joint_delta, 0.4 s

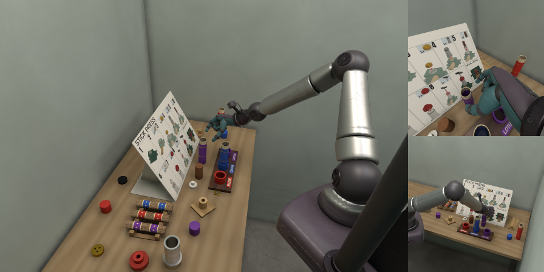R joints 37 56 45 100 -41 -4 43, 640 94 157, 8 63 -77, 99 -14 -1, 41, tips 15 8 124, 15 85 125, 6 43 74, -10 40 66, -22 39 60. Torso joints 716. Base. Camera -173 602 834, 70 -41 -58, -48 -88 4

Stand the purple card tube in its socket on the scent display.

R534540552479463537480501t499500500i500500500m500500500r500500500l501500500 B500500500
